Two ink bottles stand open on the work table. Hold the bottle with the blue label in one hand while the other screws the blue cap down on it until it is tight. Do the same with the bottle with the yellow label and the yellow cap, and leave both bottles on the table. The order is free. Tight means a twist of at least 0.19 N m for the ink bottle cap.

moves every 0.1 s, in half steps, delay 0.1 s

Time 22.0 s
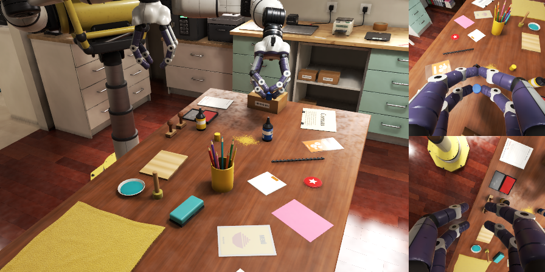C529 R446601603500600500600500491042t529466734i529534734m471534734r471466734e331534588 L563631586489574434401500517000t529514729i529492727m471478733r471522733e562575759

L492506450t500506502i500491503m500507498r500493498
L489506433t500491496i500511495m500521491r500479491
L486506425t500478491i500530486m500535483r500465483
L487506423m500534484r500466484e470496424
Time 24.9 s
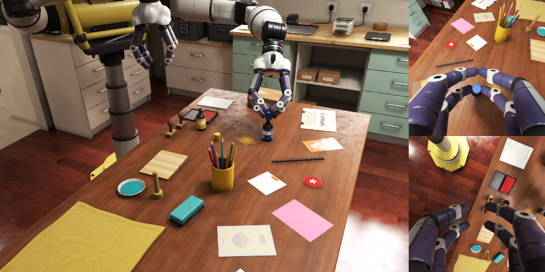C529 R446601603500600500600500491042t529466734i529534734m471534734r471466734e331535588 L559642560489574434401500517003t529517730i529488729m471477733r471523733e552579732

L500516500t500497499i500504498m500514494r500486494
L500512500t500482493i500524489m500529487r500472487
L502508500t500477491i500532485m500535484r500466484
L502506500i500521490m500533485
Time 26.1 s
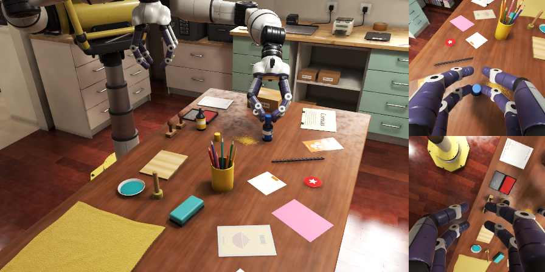C529 R446601603500600500600500491042t529466734i529534734m471534734r471466734e331535588 L559645560489574434401500516019t529524733i529479732m471477733r471523733e552581733

L506502499
L503500496t500490495i500516492
L501500494t500496498i500508497m500526489r500474489
Lt500502500i500500501m500518493r500482493
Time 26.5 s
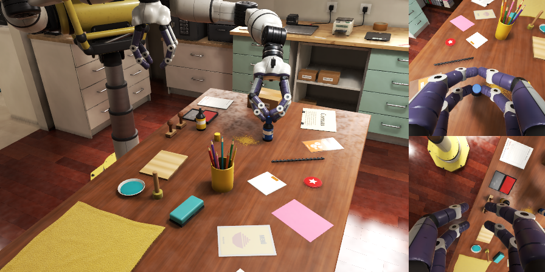C529 R446601603500600500600500491042t529466734i529534734m471534734r471466734e331535588 L560645560489574434401500517000t529513728i529493726m471478733r471522733e552581732

L498500500t500507503i500492504m500510497r500490497
L498502502t500512505i500484506m500502500r500498500
Lt500511504i500483505m500499500r500501500
Lt500497499i500503498m500514494r500486494
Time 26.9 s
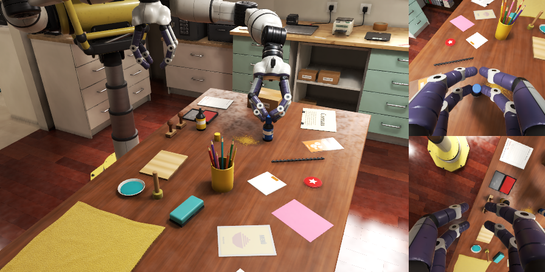C529 R446601603500600500600500491042t529466734i529534734m471534734r471466734e331535588 L559645560489574434401500516014t529522732i529482731m471477734r471523734e552581732

Lt500482492i500524489m500529487r500472487
Lt500477490i500532485m500535484r500466484
Lt500485494i500522490m500533485r500467485
Lt500493497i500511495m500528488r500471488
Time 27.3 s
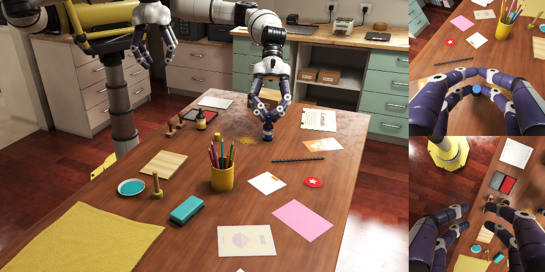C529 R446601603500600500600500491042t529466734i529534734m471534734r471466734e331535588 L559646560489574434401500517000t529513728i529493726m471478732r471522732e551581732

Lt500499500i500503499m500521492r500479492
Lt500505502i500495502m500513496r500487496
Lt500510504i500487505m500505499r500495499
Lt500513504i500482506m500499500r500501500
Lt500503501i500495502m500508497r500492497
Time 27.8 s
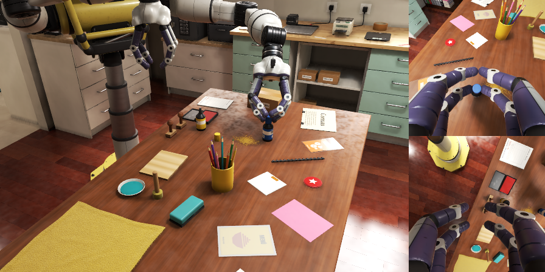C529 R446601603500600500600500491042t529466734i529534734m471534734r471466734e331535588 L559645560489574434401500517009t529520731i529485730m471477733r471523733e551581732

Lt500488495i500516494m500523491r500477491
Lt500478491i500530486m500533485r500467485
Lt500487494i500519491m500526488r500474488
Lt500507502i500493502m500508496r500491496
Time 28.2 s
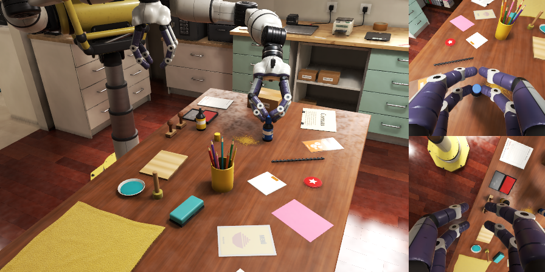C529 R446601603500600500600500491042t529466734i529534734m471534734r471466734e331535588 L559646560489574434401500517000t529513728i529493727m471478733r471522732e551581732

Lt500521505i500475507m500491501r500508501
Lt500523506i500471508m500487502r500513502
Lt500516504m500486503r500514503
Li500490502m500492502r500509502
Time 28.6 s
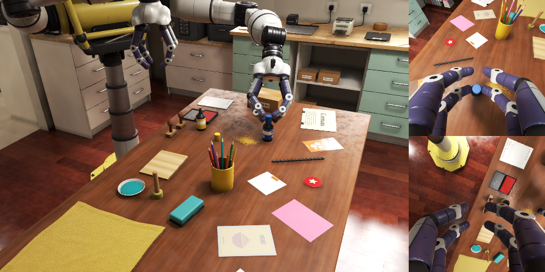C529 R446601603500600500600500491042t529466734i529534734m471534734r471466734e331535588 L559646560489574434401500517039t529534734i529469734m471469734r471530733e551581732

Lm500498500r500502500
Lt500499500i500499500
Lt500499500i500501500r500499500
Li500501500
Lt500499500
Li500501500
hold
Lt500503500i500498500m500497500r500503500
L501494504i500497500
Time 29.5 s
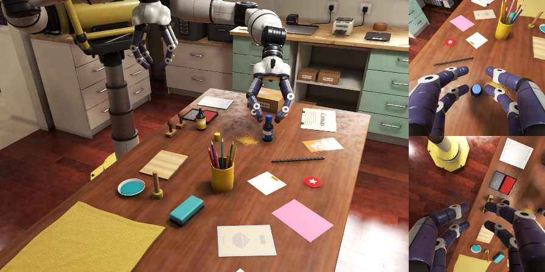C529 R446601603500600500600500491042t529466734i529534734m471534734r471466734e331535588 L559646560489574434401500517044t529535734i529465734m471465734r471535735e551581732

L500486510
L503476517t500503500i500496500m500497500r500503500
L504468523r500503500
L508472538t500504500i500495500m500495500r500505500
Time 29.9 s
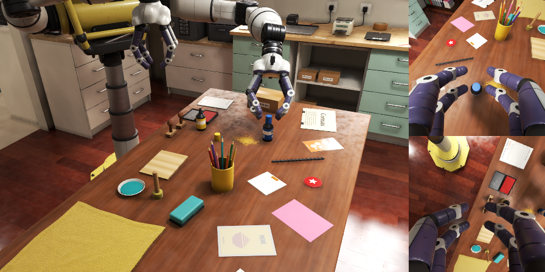C529 R446601603500600500600500491042t529466734i529534734m471534734r471466734e331535588 L560641563489574434401500516053t529540734i529461735m471461734r471539735e553579736

L509482554i500498500m500497500r500503500
L513504567t500505500i500495500m500495500r500505500
L513524567498502502500t500502500i500498500m500498500r500502500
L510538559t500505500i500494500m500495500r500505500
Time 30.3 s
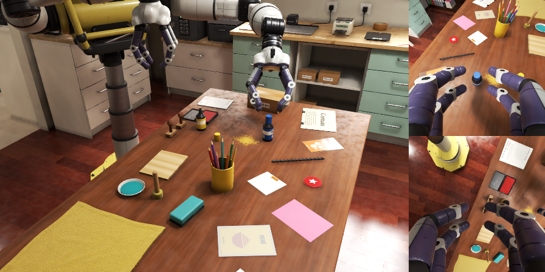C529 R446601603500600500600500491042t529466734i529534734m471534734r471466734e331535588 L561640574490574434401501516061t529544734i529457735m471457734r471543735e557578745

L510536552t500502500i500497500m500497500r500502500
L506526539t500506500i500494500m500494500r500506500
L505518529500502502500
L503512517e504502513
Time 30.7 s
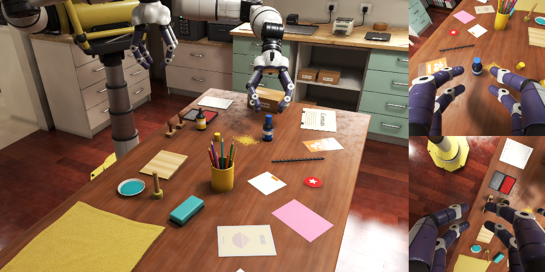C529 R446601603500600500600500491042t529466734i529534734m471534734r471466734e331535588 L563646583490573433401501516071t529548734i529452735m471452735r471548735e561581757

Le501496504
L500500500
hold
hold
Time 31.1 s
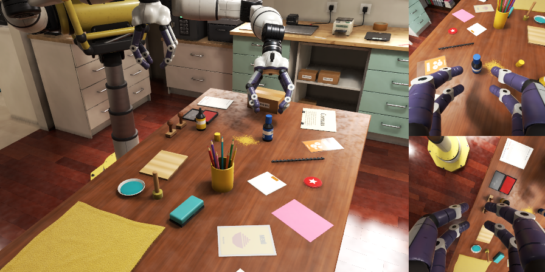C529 R446601603500600500600500491042t529466734i529534734m471534734r471466734e331535588 L563647585489573433401500517075t529550734i529450735m471450735r471550735e562581759

L499510494
L497524483t500498500i500503500m500502500r500497500
L494542473t500497500i500505499m500505499r500494499
L491550466t500499500i500501500m500501500r500498500
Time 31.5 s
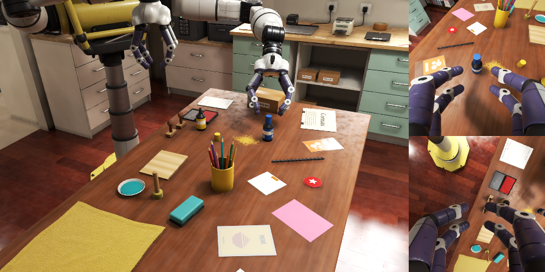C529 R446601603500600500600500491042t529466734i529534734m471534734r471466734e331535588 L563652582488573433402500517072t529549734i529452735m471451734r471548735e561584755

L494552464t500497499i500505499m500504499r500495499
L492552464t500489498i500515497m500515497r500485497
L493546466t500496500i500505500m500504500r500496500
L495536471t500497501i500503501m500503501r500498501
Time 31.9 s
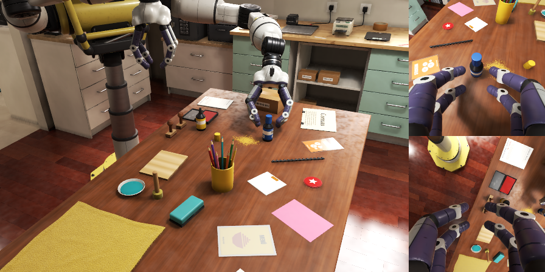C529 R446601603500600500600500491042t529466734i529534734m471534734r471466734e331535588 L561662575488573433402499518053t529541733i529462733m471462732r471537733e557589747

L496526477t500501501i500499501m500499501r500501501
L497518483t500494499i500509498m500510498r500490498
L500510490t500494500i500506500m500506500r500493500
Lt500489500i500510501m500509501r500490501
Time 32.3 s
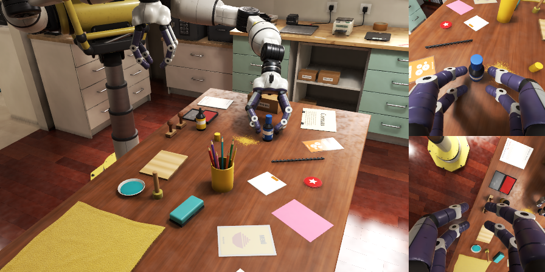C529 R446601603500600500600500491042t529466734i529534734m471534734r471466734e331535588 L561665571488573433401500517050t529539734i529464733m471464733r471536733e556591744

Lt500490501i500508502m500508502r500491502
Lt500489501i500509501m500509501r500491501
Lt500495498i500510496m500508497r500491497
Lt500486493i500525489m500519491r500480491
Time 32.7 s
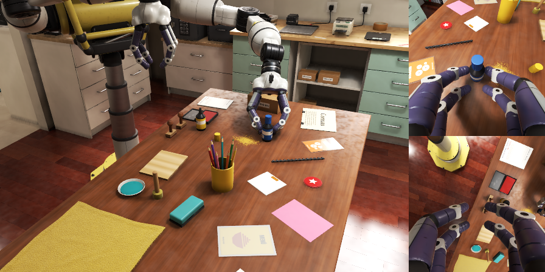C529 R446601603500600500600500491042t529466734i529534734m471534734r471466734e331535588 L561665571488573433401500517037t530531736i529469736m471474734r471526734e556591743

Lt500477489i500538482m500529486r500471486
Lt500476490i500535485r500475488
Lt500472489i500538484m500517493r500482492
Li500537485r500483493
hold
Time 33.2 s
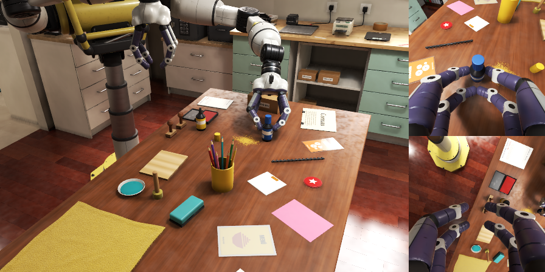C529 R446601603500600500600500491042t529466734i529534734m471534734r471466734e331535588 L561666571488573432401500517035t530531734i529471733m471490726r471510726e556591744

hold
hold
L500488500
L498466502
L495436503
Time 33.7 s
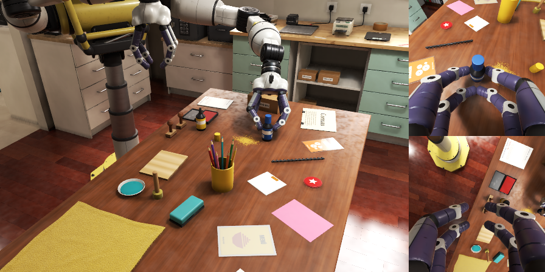C529 R446601603500600500600500491042t529466734i529534734m471534734r471466734e331535588 L561665571489573433401500517035t530531734i529471733m471490727r471510727e556591744

L491412507500502500500e509454508
L477396516502508500500e510448512
L463388524502512500500e511450518
L445390535502518500500e512456526
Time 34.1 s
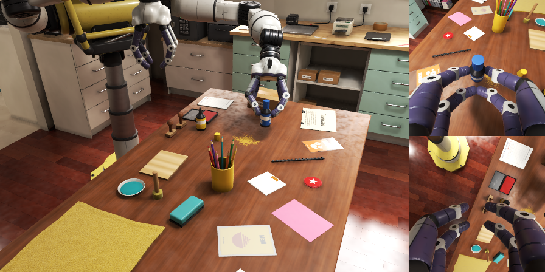C529 R446601603500600500600500491042t529466734i529534734m471534734r471466734e331535588 L556644574486573433402501521035t530531734i529471733m471490727r471510727e558580748

L432406545502522502500e512466535
L415436557502528502500e513480541
L404466565502532502500
L397486568502534502500
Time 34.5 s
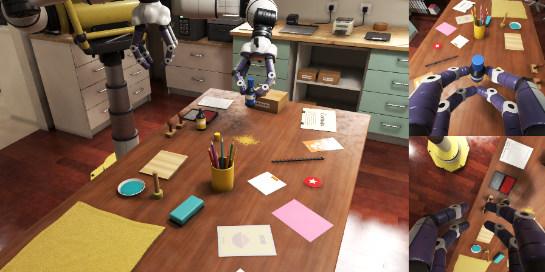C529 R446601603500600500600500491042t529466734i529534734m471534734r471466734e331535588 L542630583478573436406502534035t530531734i529471733m471490727r471510727e560575754

L393496571501536504500
L395502572501536504500
L395502572503536505500e506508525
L393502569503536505500e504504515
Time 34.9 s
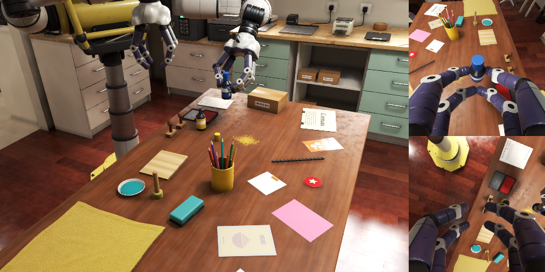C529 R446601603500600500600500491042t529466734i529534734m471534734r471466734e331535588 L517629599463573443418502557035t530531734i529471733m471490727r471510727e563577764

L391502569503536505500
L395506572504536503500
R504502501 L397508568502534502500
R518510511 L398526566504534503500e500520502
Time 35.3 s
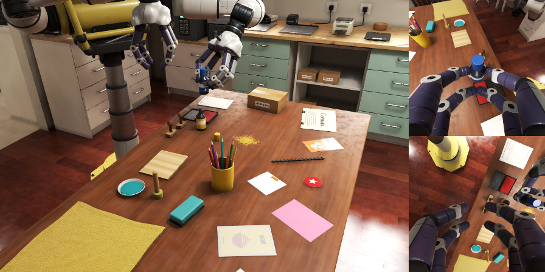C529 R447601603500600500600500491042t529466734i529534734m471534734r471466734e331535588 L494629614451574453433502574035t530531734i529471733m471490727r471510727e564579767

R537524520 L407546559503532505500t499472489i501537485e498524498
R559538532 L427564547503526505500i501537485e497528493
R570548542 L447570536503518505500i501537485
R572544542 L461560526502512502500i501537485
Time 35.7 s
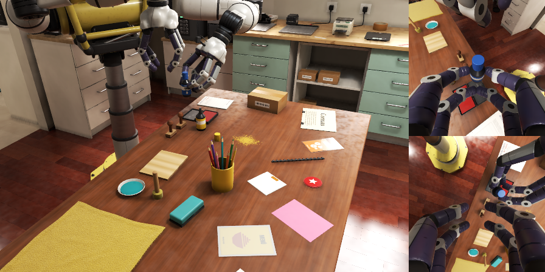C529 R457608609499600501600501491042t529466734i529534734m471534734r471466734e342538592 L478640624443574463446501584035t529531734i529471733m471490727r471510727e563584767

R563538537 L475546518502510502500i501537485
R546528526e537506518 L486524510i501537485
R532520517 Li501538485
R517508509 Li501537485
